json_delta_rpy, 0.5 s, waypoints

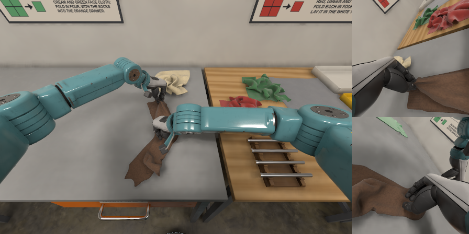R 475 47 838, 0 0 -100, 77 64 0, 12, tips 15 33 124, 21 60 125, 4 61 125. L 659 70 867, 3 -2 -100, -76 64 -3, 0, tips 11 -39 125, 21 -48 125, 4 -52 125. Base. Head 0 49. Camera 163 0 1318, 66 0 -75, 0 -100 0

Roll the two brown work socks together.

{"right": {"position": {"x": -0.3, "y": -0.5, "z": -1.4}, "rotation": {"roll": 0.1, "pitch": 0.2, "yaw": 0.0}, "grip": 0.14, "thumb": {"thumb_x": 0.0, "thumb_y": -0.9, "thumb_z": 0.3}, "index": {"index_x": 0.0, "index_y": -0.2, "index_z": 0.0}, "middle": {"middle_x": 0.0, "middle_y": 0.6, "middle_z": -0.7}}, "left": {"position": {"x": 8.0, "y": 18.0, "z": 0.0}, "rotation": {"roll": -1.0, "pitch": -1.0, "yaw": 17.2}, "thumb": {"thumb_x": 9.6, "thumb_y": -42.0, "thumb_z": -23.3}, "index": {"index_x": -3.2, "index_y": 25.9, "index_z": -15.0}, "middle": {"middle_x": 0.8, "middle_y": 13.8, "middle_z": -8.1}}, "base": {"forward": -0.2, "left": 0.0, "turn_left": 0.0}}
